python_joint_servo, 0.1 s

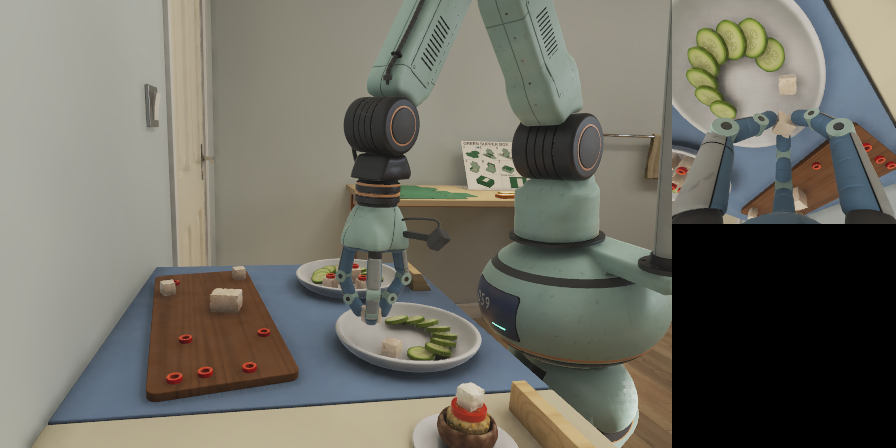R joints -26 24 120 -7 30 15, 364 186 64, 1 0 -100, 96 28 0, 20, tips 0 -18 146, 16 9 147, -16 8 147. Torso joints 291. Base. Camera 525 780 309, -17 -96 -20, -98 17 3
arm.servo_j([-0.458, 0.414, 2.091, -0.114, 0.529, 0.266])
arm.gripper.move(0.020)
arm.move_thumb(0.000, -0.018, 0.146)
arm.move_index(0.016, 0.009, 0.147)
arm.move_middle(-0.016, 0.008, 0.147)
torso.move(0.291)
base.move(0.000, 0.000, 0.000)

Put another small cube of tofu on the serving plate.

arm.servo_j([-0.468, 0.422, 2.108, -0.121, 0.507, 0.300])
arm.gripper.move(0.005)
arm.move_thumb(0.000, -0.017, 0.146)
arm.move_index(0.012, 0.008, 0.146)
arm.move_middle(-0.011, 0.007, 0.146)
